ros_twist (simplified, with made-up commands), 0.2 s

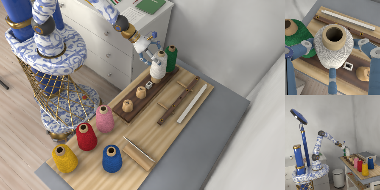R 598 266 997, 69 34 -64, 11 -92 -37, 79, tips 0 -42 147, 37 25 148, -47 27 146. Base. Camera 1001 -424 1794, -32 48 -82, 76 65 8

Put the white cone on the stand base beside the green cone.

twist: {linear: {x: 0.004, y: -0.002, z: -0.101}, angular: {x: -0.03, y: 0.01, z: 0.00}}
gripper: {position: 0.064}
thumb: {thumb_x: 0.000, thumb_y: 0.000, thumb_z: 0.000}
index: {index_x: 0.000, index_y: 0.000, index_z: 0.000}
middle: {middle_x: 0.000, middle_y: 0.000, middle_z: 0.000}
cmd_vel: {linear: {x: 0.000, y: 0.000}, angular: {z: 0.00}}
